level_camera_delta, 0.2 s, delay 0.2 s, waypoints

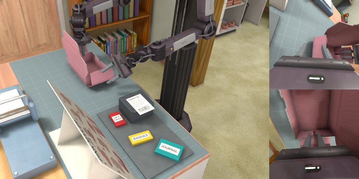R -274 786 1266, -3 100 3, -82 -1 -57, 20. L -108 754 1027, -78 62 -4, -47 -55 69, 52. Base. Camera 1711, 2 63 78, 100 -4 0

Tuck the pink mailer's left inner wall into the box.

R498516500501501498502 L480535525502500502493 B500500500
